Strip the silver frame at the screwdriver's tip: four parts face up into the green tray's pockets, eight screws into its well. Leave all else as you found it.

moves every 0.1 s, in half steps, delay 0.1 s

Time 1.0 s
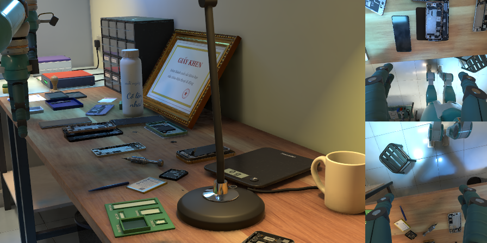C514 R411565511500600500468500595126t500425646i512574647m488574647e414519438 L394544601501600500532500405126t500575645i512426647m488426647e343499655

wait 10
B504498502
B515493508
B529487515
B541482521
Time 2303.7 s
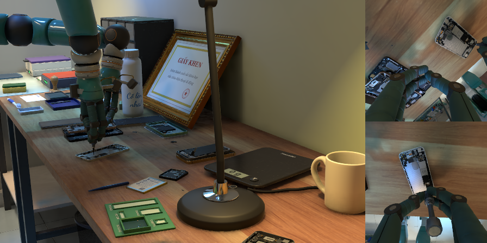C514 R441585547500600500555500416004t500490645i512509646m488513645e436477490 L443583586480595477467471410000t500506645i512496646m488497646e382523619

R500504500
R500504500
R500504500
hold
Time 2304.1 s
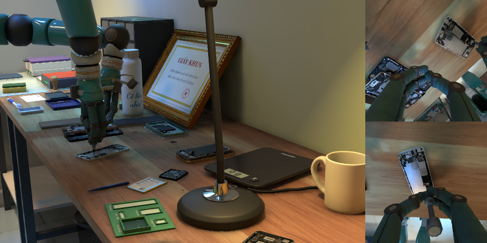C514 R441585547500600500555500416004t500490645i512509646m488513645e436478490 L443583586480595477467471410000t500506645i512496646m488497646e382523619

Rt500515493i500494498
Rt500518491i500492497m500480491
Rt500520490i500490496m500478490
Rt500521489i500489495m500478489
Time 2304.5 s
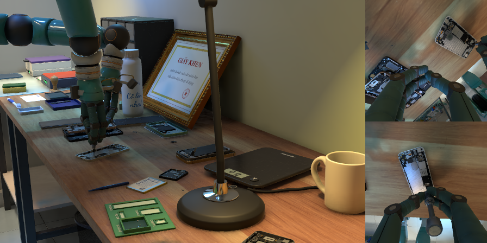C514 R441585547500600500555500416003t500491645i512509646m488513645e436478490 L442583586480595477467471410000t500506645i512496646m488497646e382523619

hold
hold
hold
hold
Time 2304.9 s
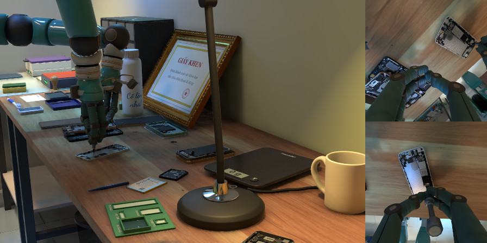C514 R441585547500600500555500416003t500491645i512509646m488513645e436478490 L442583586480595477467471410000t500506645i512496646m488497646e382523619

hold
hold
hold
hold
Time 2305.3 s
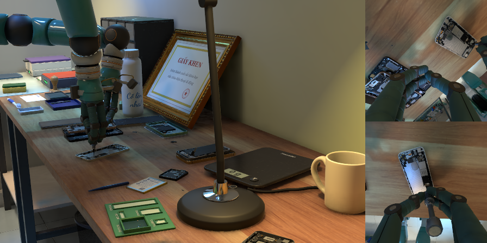C514 R441585547500600500555500416003t500491645i512509646m488513645e436478490 L442583586480595477467471410000t500506645i512496646m488497646e382523619

hold
R498504500498472500500
R498504500498440500500e507512495
R498504498500416500500
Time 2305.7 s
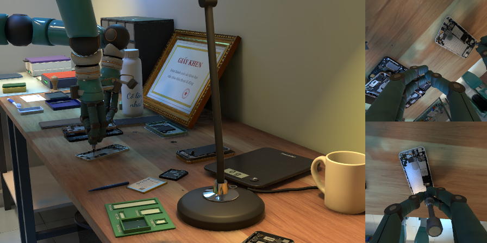C514 R441585547500600500561500421003t500491645i512509646m488513645e437479490 L442583586480595477467471410000t500506645i512496646m488497646e382523619

R498504498500404500500
R497504496498400500500e512520486
R497504496498398500500
R499504496498398500500e510518488
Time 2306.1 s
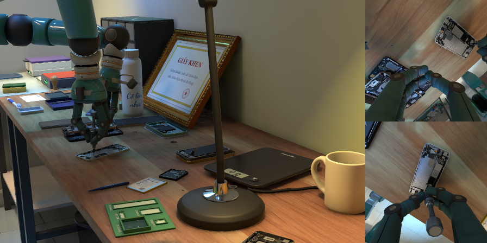C514 R440585547500600500599500484003t500491645i512509646m488513645e440483486 L442583586480595477467471410000t500506645i512496646m488497646e382523619

R499504496500398500500
R499504496500396500500
R499504494498404500500e507514491
R499504496498438500500
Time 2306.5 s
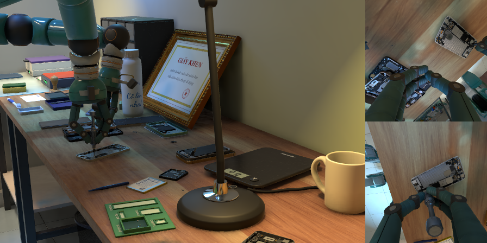C514 R440585546500600500584500555003t500491645i512509646m488513645e441486483 L442583586480595477467471410000t500506645i512496646m488497646e382523619

hold
hold
hold
R500504498500500500500
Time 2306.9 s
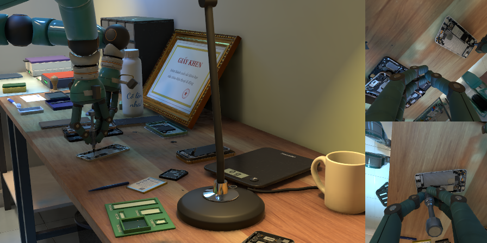C514 R440585546500600500572501569003t500491645i512509646m488513645e442487483 L442583586480595477467471410000t500506645i512496646m488497646e382523619

hold
hold
R500504500
hold
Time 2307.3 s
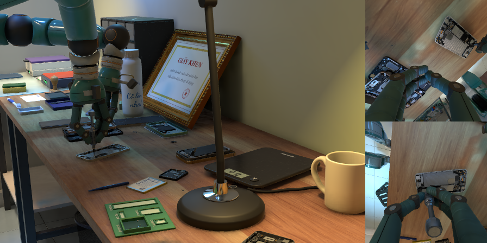C514 R440585546500600500572500569003t500491645i512509646m488513645e442486483 L442583586480595477467471410000t500506645i512496646m488497646e382523619

hold
hold
hold
hold
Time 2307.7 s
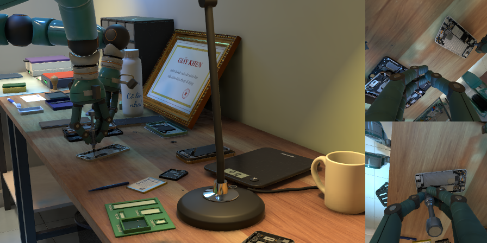C514 R440585546500600500572500569003t500491645i512509646m488513645e442486483 L442583586480595477467471410000t500506645i512496646m488497646e382523619

hold
R500504498500470500500
R499504496500438500500
R501504496498414500500e506512489
R501504496498402500500
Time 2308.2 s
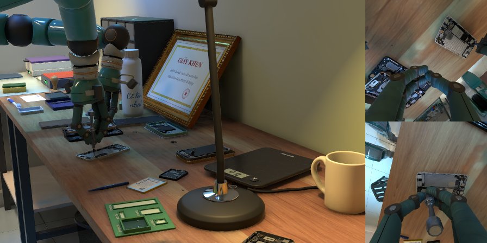C514 R440585546500600500556500583003t500491645i512509646m488513645e442488482 L442583586480595477467471410000t500506645i512496646m488497646e382523619

R502504498500396500500e505512493
R503504495500394500500i500491496
R503504495498394500500
R504504497498396500500e505514493
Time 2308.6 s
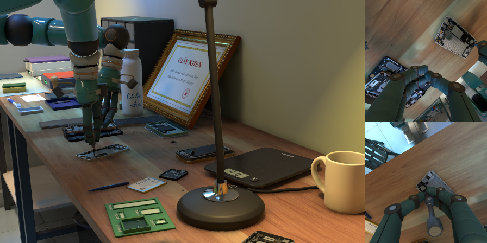C514 R441585545500600500476500597003t500491645i512509646m488513645e444491479 L442583586480595477467471410000t500506645i512496646m488497646e382523619

R504506497498396500500
R502504498500402500500
R502504498500436500500e502506498
hold
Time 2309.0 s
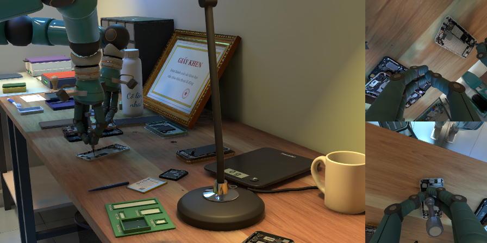C514 R441585545500600500418499558003t500491645i512509646m488513645e444493478 L442583586480595477467471410000t500506645i512496646m488497646e382523619

hold
hold
hold
hold
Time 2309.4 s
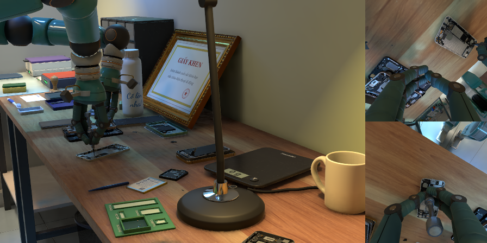C514 R441585545500600500416500554003t500491645i512509646m488513645e444493478 L442583586480595477467471410000t500506645i512496646m488497646e382523619

hold
hold
hold
hold
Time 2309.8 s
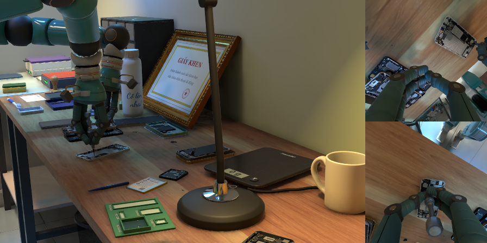C514 R441585545500600500416500554003t500491645i512509646m488513645e444493478 L442583586480595477467471410000t500506645i512496646m488497646e382523619

hold
hold
hold
R500500500
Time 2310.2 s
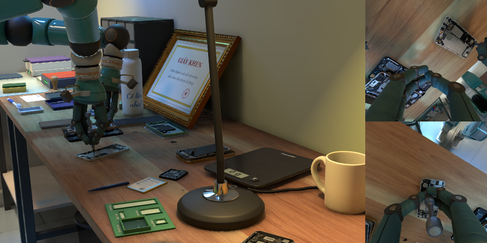C514 R441585545500600500416500554003t500491645i512509646m488513645e444493478 L442583586480595477467471410000t500506645i512496646m488497646e382523619

R500496500
R498496500
Rt500516492i500495498m500482492
R498500500t500514493i500496499m500483493
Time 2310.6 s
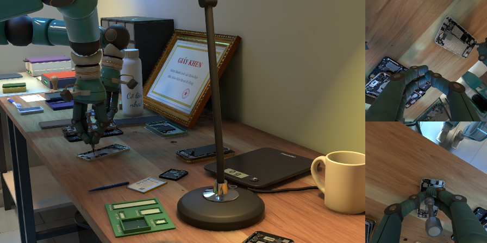C514 R441585545500600500416500554003t500491645i512509646m488513645e444493478 L443583586480595477467471410000t500506645i512496646m488497646e382523619

R500502500
R500504500i500495498
R500504500
R500504500
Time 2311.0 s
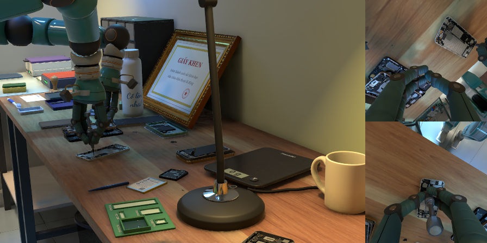C514 R441585545500600500416500554004t500491645i512509646m488513646e444493478 L443583586480595477467471410000t500506645i512496646m488497646e382523619

R500506500
Rt500516493i500494498m500482492
Rt500518491i500492497m500480491
Rt500520489i500490496m500478489
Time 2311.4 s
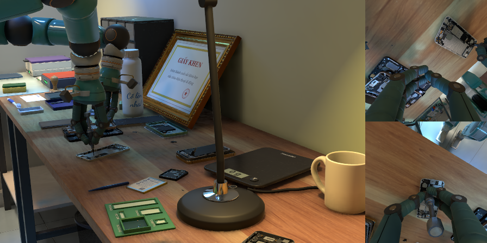C514 R441585545500600500416500554004t500491645i512509646m488513646e444493478 L442583586480595477467471410000t500506645i512496646m488497646e382523619

Rt500521489
hold
hold
hold
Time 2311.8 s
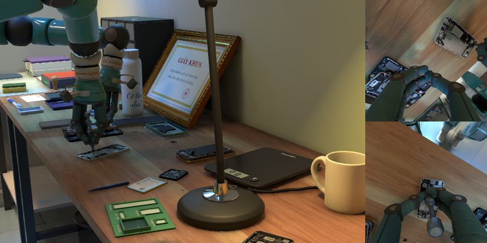C514 R441585545500600500416500554003t500491645i512509646m488513645e444493478 L442583586480595477467471410000t500506645i512496646m488497646e382523619

hold
hold
hold
hold
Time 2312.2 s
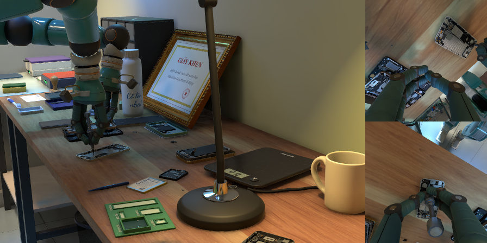C514 R441585545500600500416500554003t500491645i512509646m488513645e444493478 L442583586480595477467471410000t500506645i512496646m488497646e382523619

hold
hold
hold
R500500500
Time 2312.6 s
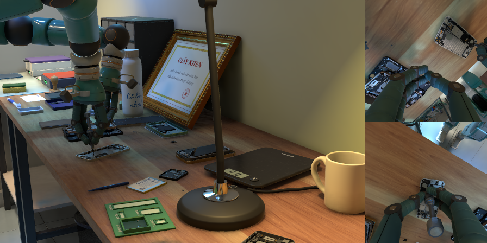C514 R441585545500600500416500554003t500491645i512509646m488513645e444493478 L442583586480595477467471410000t500506645i512496646m488497646e382523619

R500494500
hold
Rt500515493i500494498m500482492
R500502500t500514493i500495498
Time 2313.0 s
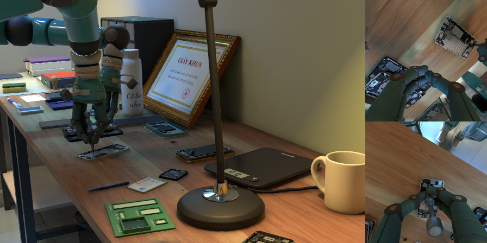C514 R441585545500600500416500554003t500491645i512509646m488513645e444493478 L443583586480595477467471410000t500506645i512496646m488497646e382523619

hold
R500504500
R500504500
R500504500
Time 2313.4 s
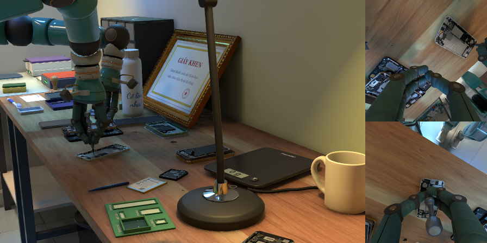C514 R441585545500600500416500554004t500490645i512509646m488513645e444493478 L443583586480595477467471410000t500506645i512496646m488497646e382523619

R500504500
Rt500517491i500493497m500481491
R500504500t500519490i500491496m500479490
Rt500521489i500490496m500478490
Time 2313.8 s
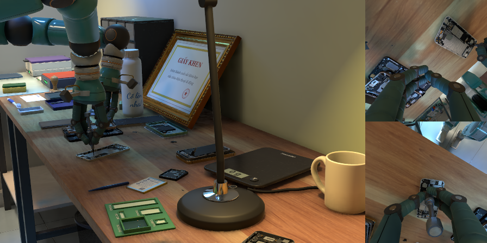C514 R441585545500600500416500554003t500491645i512509646m488513645e444493478 L442583586480595477467471410000t500506645i512496646m488497646e382523619

hold
Rm500478489
hold
hold
